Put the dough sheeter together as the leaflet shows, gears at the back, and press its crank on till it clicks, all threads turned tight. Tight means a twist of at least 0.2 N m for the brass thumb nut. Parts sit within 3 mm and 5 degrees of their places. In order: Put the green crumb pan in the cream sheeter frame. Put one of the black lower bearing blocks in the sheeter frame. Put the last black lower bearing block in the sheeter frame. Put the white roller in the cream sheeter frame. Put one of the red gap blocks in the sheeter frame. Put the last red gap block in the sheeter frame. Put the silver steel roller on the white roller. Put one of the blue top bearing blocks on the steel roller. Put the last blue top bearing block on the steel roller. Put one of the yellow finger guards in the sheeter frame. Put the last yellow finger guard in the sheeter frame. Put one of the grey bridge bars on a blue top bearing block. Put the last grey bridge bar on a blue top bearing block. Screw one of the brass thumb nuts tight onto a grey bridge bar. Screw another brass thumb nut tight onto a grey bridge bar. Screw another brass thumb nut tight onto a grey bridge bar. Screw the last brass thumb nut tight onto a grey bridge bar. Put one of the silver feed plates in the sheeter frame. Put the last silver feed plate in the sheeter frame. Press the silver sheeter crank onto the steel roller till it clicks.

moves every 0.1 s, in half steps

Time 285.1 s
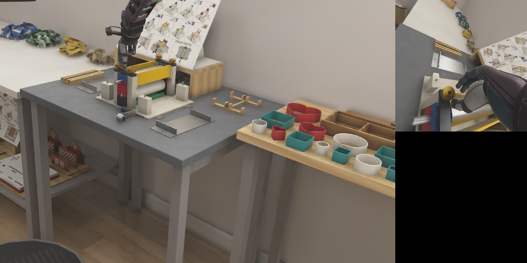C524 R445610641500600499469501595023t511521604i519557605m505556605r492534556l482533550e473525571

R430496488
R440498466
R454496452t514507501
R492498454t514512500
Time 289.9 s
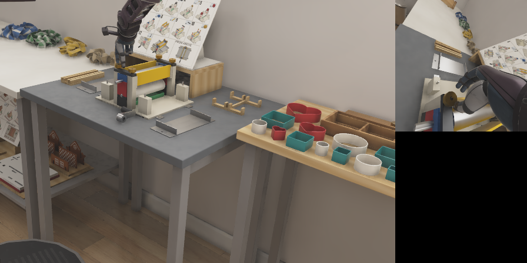C524 R442610641501600499469501595026t502518604i520557605m505557605r492534556l482533550e473528570

R439498464i500501500m500501500
R455498450t514505501
R483496450t520509502
R526498465t508505500
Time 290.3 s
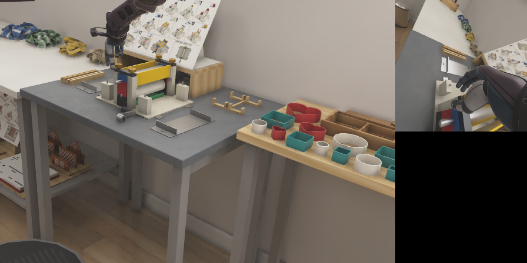C524 R437609632501600500469500595023t512522604i520558605m505557605r492534556l482533550e475534562

R556502489t502501500
R568504513
R569502537m498494499
R554504549t499499500m495486497
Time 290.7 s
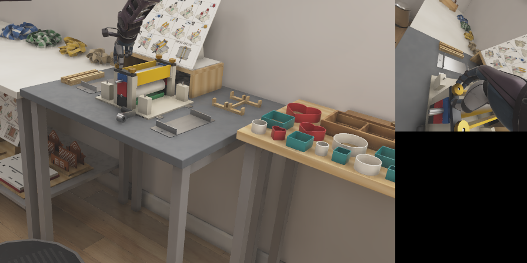C524 R447609636500600500468500595028t513522604i522564606m506561606r492534556l482533550e476527564

R509504527i497492499m498490498e492508516
R458500497m499498500e498542482
R456496485i500499500m500501500
R477496493m500502500
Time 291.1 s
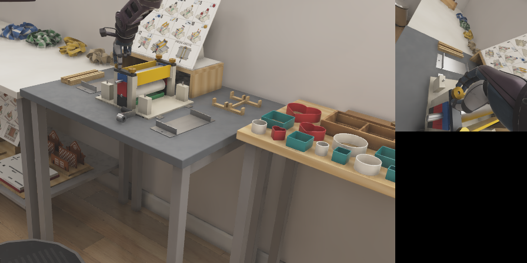C524 R442610636501600500469501595024t513521604i520557605m505557605r492534556l482533550e475531563

hold
hold
hold
Rt500505500i500495500m500496500
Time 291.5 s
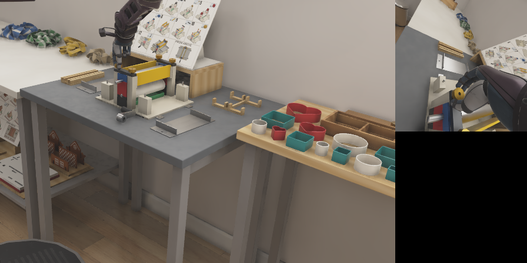C524 R442610636500600499469501595024t513521604i520557605m505557605r492534556l482533550e475531563

R497500501500502500500
R497500503500514500500t500502500i500495500
R497500503500528500500t500504499i499498499m500499500
R497500501500536500500t501515496i499495498m500496498r500500498l500500499
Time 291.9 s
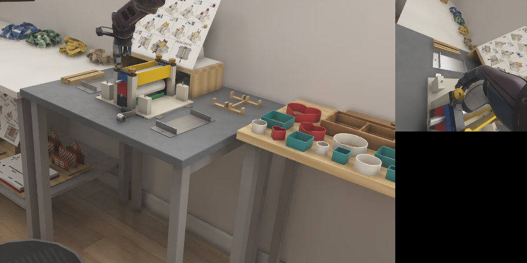C524 R442610636500600499482501598020t511521605i520554605m505554605r492534556l482533550e475535561

R498500499500536500500t503524492i498492497m500492497l500500498
R497500501501536498500t505525491i498490497m500491496r500500497l501500498
R499500504501538498500t506524491i498489496m500490495l501500498
R499498504501538498500t508524492r500500498l501501498
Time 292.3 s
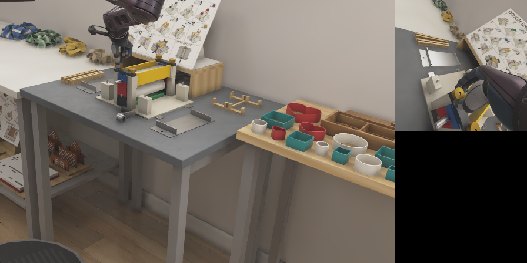C524 R442610636500600499509501600017t507524604i520553605m506554605r492534553l483533548e473543558

R499498502500538500500m499489496r500500498
R499498502500536500500t511524491i498490497m499489496r500500498l500500498e488520504
R501498503501538498500
R504500501501538498500t511524491m499487495r500500498l500500498
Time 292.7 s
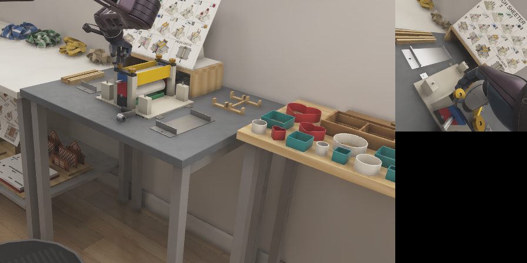C524 R442610636500600500535500594016t510524604i520551605m506555605r492533551l482533546e470549558

R504500501501536498500
R506500500498522499500
R506500500498510499500i498493498m499486494r500501498l500501499
hold
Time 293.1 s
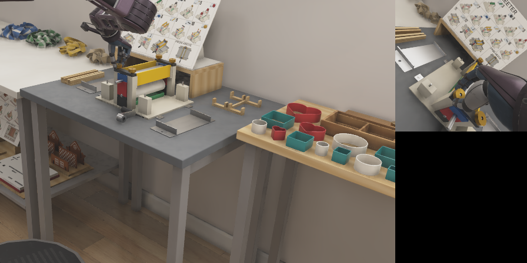C524 R441610637500600500546500589016t510524604i520551605m505556605r492534549l482534544e467552559

hold
R507500498499512497500
R509500499499524497500t511524491i499493497r499501499l500501499
R509500499499530497500
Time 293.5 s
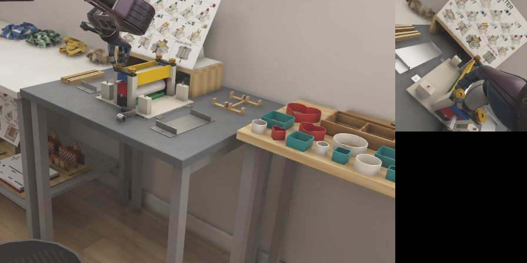C524 R442610637500600500555500583017t510524604i520551605m505556605r492535548l482535543e466553560

R510500497500530500500e489508511
R507500498500520500500
hold
hold
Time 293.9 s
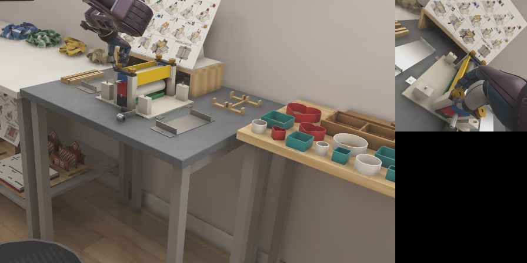C524 R442610636500600500564500577016t511524604i521552605m505554605r491535547l482535543e465555562

R500500500500500500500
Rt512525490i497491497m500488494r500501499
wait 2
R497500501500500500500
hold
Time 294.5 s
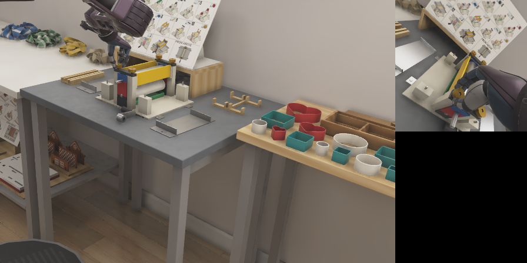C524 R442610636500600500564500577016t511524604i521552605m505555605r491536547l482535543e465555561

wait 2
Rt511523491
R502500501t506511497i498496499m500494498
R506500500499502497500t500499500i500501500m500500501
Rt500498500i500502500m500502500
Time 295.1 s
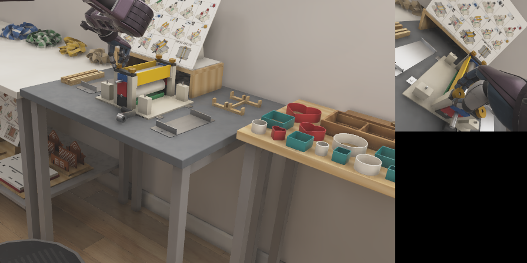C524 R442610636500600500563500578018t511523604i521552605m505555605r491536547l482535543e465555561

Rt500496500i500504500m500505500
R502500501498502499500t501492500i500510500m500509500r500499502l500499502
Rt501492500i499510500m500507500r500499503l500499503
Rt502495500i499507500r500498506l501498505
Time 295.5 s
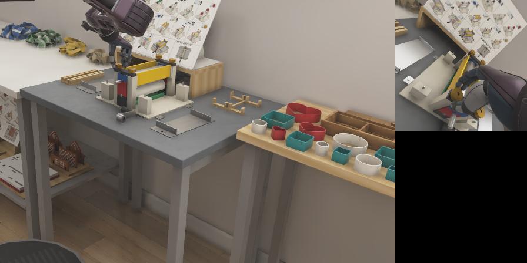C524 R443610636501600499564500577034t511516605i521561605m505563605r492535548l482535544e465555562

Rt501499500r500500504l500499503
Ri499500500r500500502l500500503
Rr500500502l500500501
Rl500500501
Rl500500501
Rr500500502
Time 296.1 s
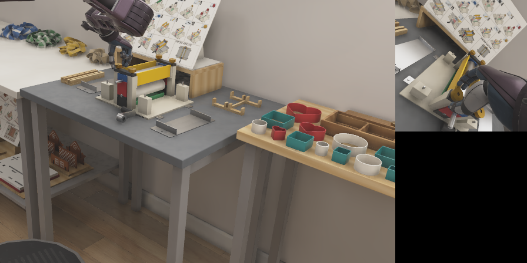C524 R443610636501600499564500577036t512515605i520564605m505564605r492534554l481534549e465555562

hold
Rl501500501
R498494499
R498478499e512478507
R497460501l500499501e520458514
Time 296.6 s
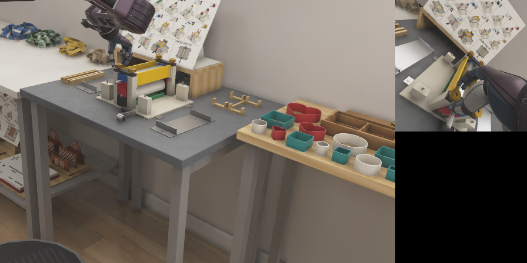C524 R443607636501600499564500577036t512515605i520564605m505564605r492534555l482534550e466553562

R497452501e523450518
R497458501e520454516
R497476501e512472509
R497490501
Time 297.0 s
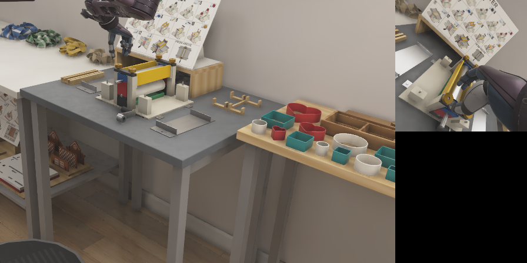C524 R443600636501600499564500577036t512515605i520564605m505564605r492534555l482533550e469544565

hold
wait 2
Rt500499500i500502500
Rt500493501i500508502m500505501r500499504l501500501
Rt500484501i499518501m500513501r499502524l501498513
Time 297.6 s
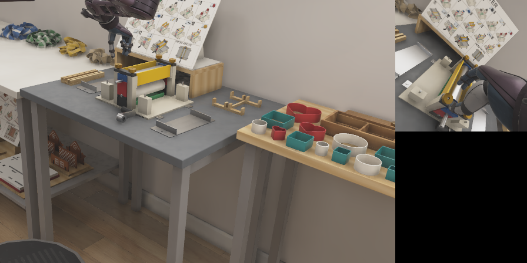C524 R443600636501600499564500577044t512511605i520569607m505566606r492533558l482532551e469544565

Rt500478499i498519500m499520501r497526544l499510533
Rt500481497i498517497m498520499r497551542l494537539
Rt500489498m498514499r499549524l493555522
Rm499507499r500533504l493545504
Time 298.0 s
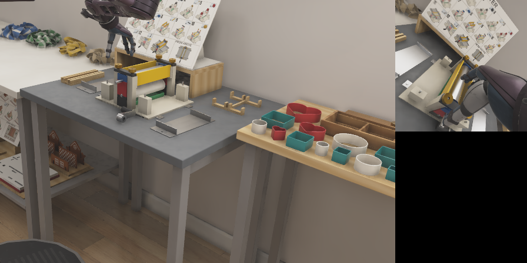C524 R443600636501600499564500577081t512490603i518586605m503588606r489580604l477573591e469544565

Rr501515498l499524494
Rt500501501i500501500m500500499r500505499l501503499
R505502491503500499500t500512501i500490500m500488500r500490499l502492504e508492490
R520504476506500496500t500511501r500489500e518482477
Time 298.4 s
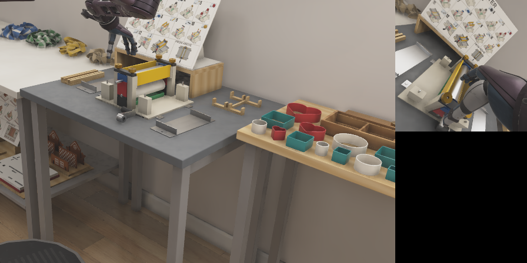C524 R444600635501600500564499577074t512496605i518580606m503583605r490582603l477581590e470543565

R540510453509500493500t500512500i500490499m500488500r500490499l500491503e528482449
R558514432513500488500t500510500i500490500m500488500r500489500l500489501e532492418
R570516420516500487500t500512500i500488500m500488500r500488500l500486501e528500395
R571518416518502486500t500513500i500487500m500488500r500488500l500488500e518508381
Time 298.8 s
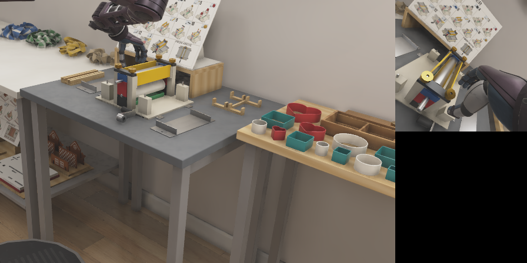C524 R457603621510599511564486576046t512509605i518567606m503568606r490568602l477566592e476541549

R573518417518502486500t500511500i500488500m500488500r500488500l500488500
R573518417517500485500t500510500i500489500m500488500r500488500l500496500
R572522418517500485500t500510500i500495500m500495500r500495500l500495500
R571526420517502485500t500504500i500495500m500494500r500495500e485496400
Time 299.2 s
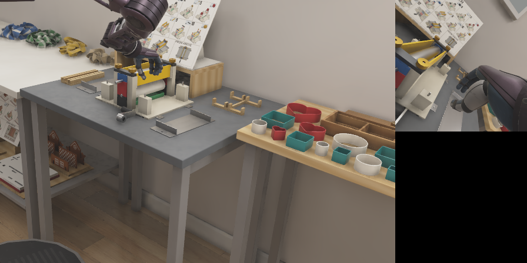C524 R472607606519596521562472573024t512520605i518556606m503557606r490557602l477559592e476542524

R567538425516502487500t500504500i500498500e480500417
R561556431515500489500t501503499i500497499m500498499e475514437
R547576445511500489500t501512497i500493498m500496499e474530467
R532592461507500492500t500502500i500500499m500499500e475546497
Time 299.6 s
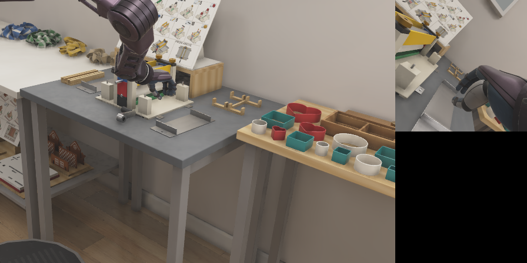C524 R486620591528591532559458569011t513529603i518550604m503553605r490554602l477556592e471545511

R516586480i500502501
R505566493m500501500
R500538500501500498500m500501500
Rt500499500
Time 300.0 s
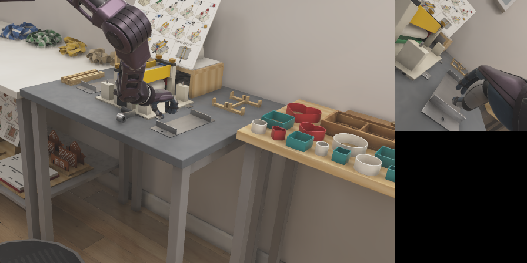C524 R487633589528590533558456569015t512526605i518554606m503553605r490554602l477556592e468553514

hold
hold
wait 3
R500498500
hold
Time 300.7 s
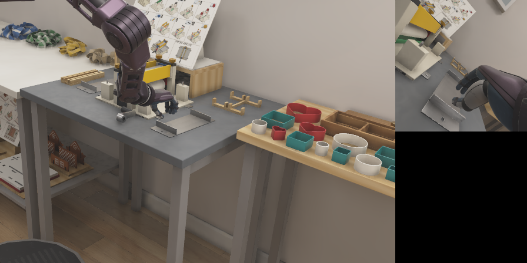C524 R488632589529590533558456569016t512525604i518554606m503553605r490554602l477556592e468553514

hold
R497502501
R497510501
R497522503
R497536503
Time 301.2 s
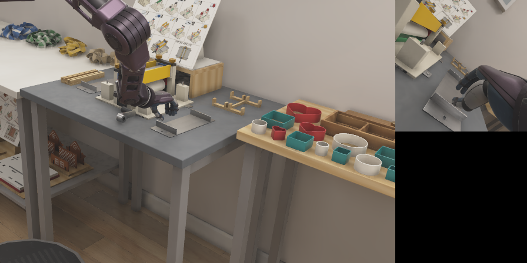C524 R487635589529590533558456568016t512525604i518554606m503553605r490554602l477556592e467555515

R499542504
R497538501
R497526501e494514517
R498514499
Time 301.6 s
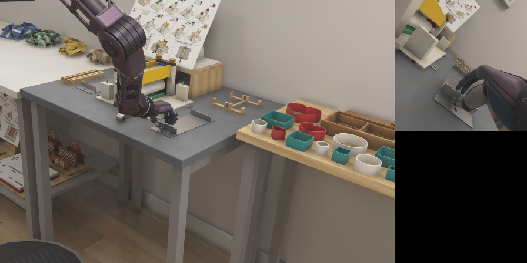C524 R487642589529590533558456568015t512526604i518554606m503553605r490554602l477556592e464560519

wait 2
Rt500497501
hold
Rt500502501i500494500m500495500r500495500l500495500
Rt500503501
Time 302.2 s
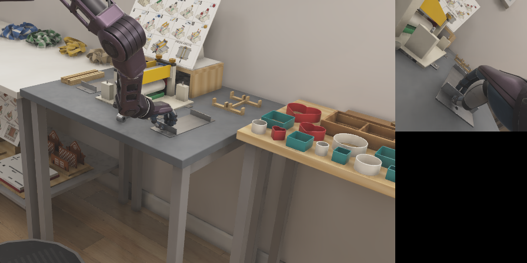C524 R487643589529590533558456568010t513528604i518551606m503551605r490552602l476554592e464560519

Rt500503500i500493499m500495500r500494500l500495500
Rt500501500i500493500m500495500r500494500l500494500
Rt500498500i500494500m500495500r500494500l500495500
Ri500495500m500495500r500494500l501494500
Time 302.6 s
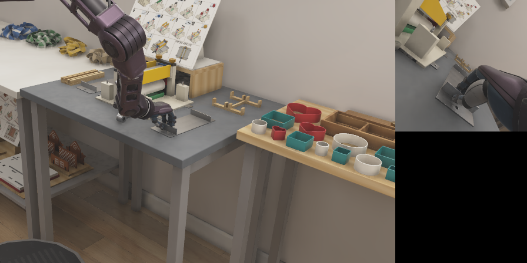C524 R487643589529590533558456568004t513530604i518546607m503546606r489546603l476547592e464560519

Rt500504499i500495498m500499499r500498499l501493500
Rt501514495i499491496m500499498r500497499
Rt502523491i499488495m501497498r500496498
Rt503524489i499488495m501496498r501496498l501497499
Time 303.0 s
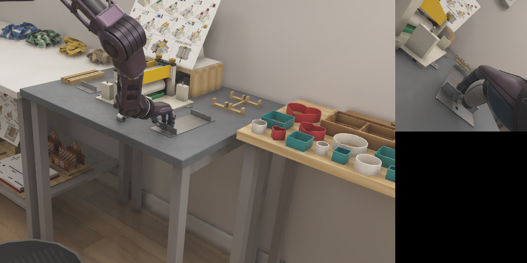C524 R487643589529590533558456569000t513531604i519544606m504545605r489545603l477543593e464560519

R497490501
R497470501t502522490i497487494m500496498r501496498
R497440507r500497499
R492414521i495486494r500498499
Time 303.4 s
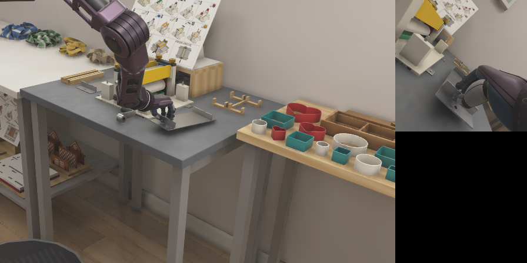C524 R487635590528590532559457569000t515532604i522544606m504544605r489544602l478542592e466556516

R481408538503496497500e525458490
R468414561504494495500e523470513
R459432579502492494500e517490534
R454446592503492493500i495485493r501497499e511504554
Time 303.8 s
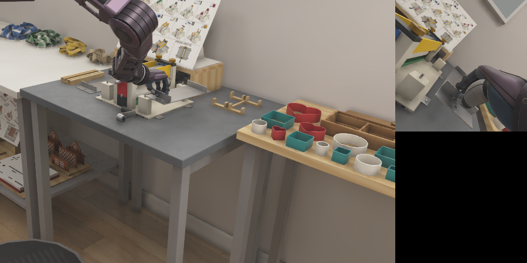C524 R480619603529589535554454570000t515532604i521544606m504544604r489544602l477541592e471550518

R451466593503492493500e505514566
R452482591503490493500e496522571
R462504571505492493500e490526560
R479526539
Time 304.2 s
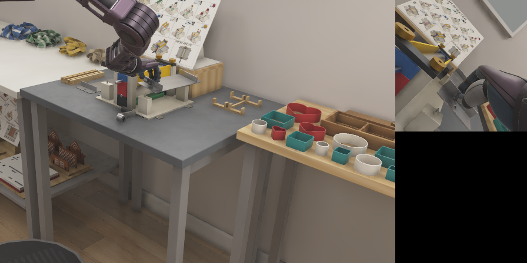C524 R472617620531587538548451572000t514532604i515545606m504544605r490544602l478540592e471554532

R491530512
R496514500
hold
hold
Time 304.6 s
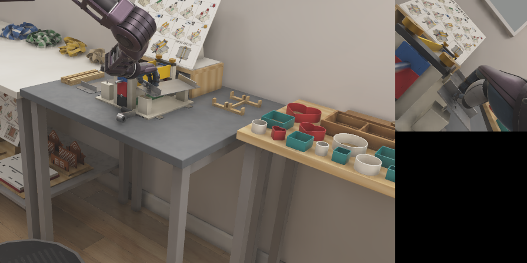C524 R472620620531587539548451572000t514532604i515545606m504544605r490543602l478540592e469557534

hold
R492500505498490493500
R486504508497480486500
R484504509498476484500
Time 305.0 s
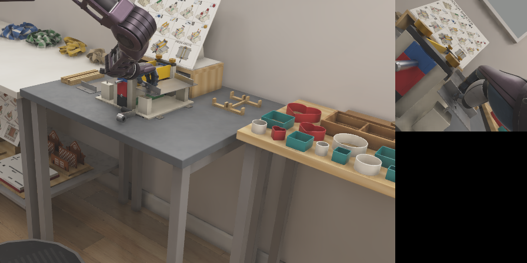C524 R470621622533586540539449577000t514532604i515545606m504544605r490543602l478540592e469557535

R484504509499478485500t500521490r500498499
R489502506500486489500
R495500502500494496500
hold
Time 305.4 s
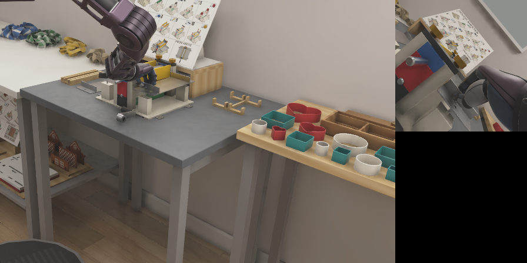C524 R469622623534584542529448580000t514533604i515546606m504544605r490543602l478540592e469557535

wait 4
R496498500
hold
hold
Rt499520491i501482492m500497499
hold
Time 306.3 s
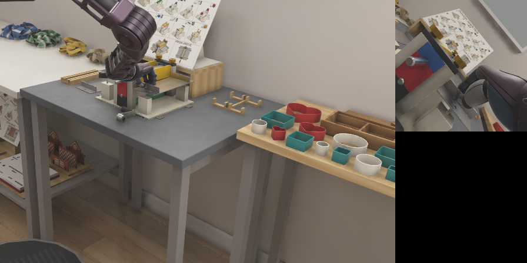C524 R469622623534584542529448580000t514533604i517546606m503544605r490543602l478540592e469557535

hold
R496500499i499484493r500499500
R496504500
R497508501
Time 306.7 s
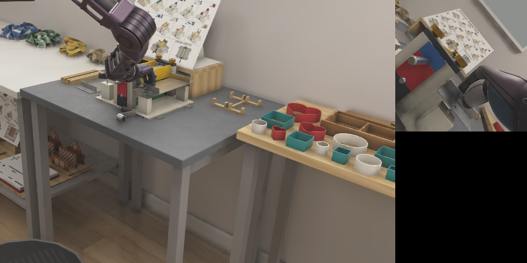C524 R468623622534584542529448580000t513533604i515546606m503544605r490543602l478540592e469557535

R497508501i501482492
R498508499
R498508499
R497508501
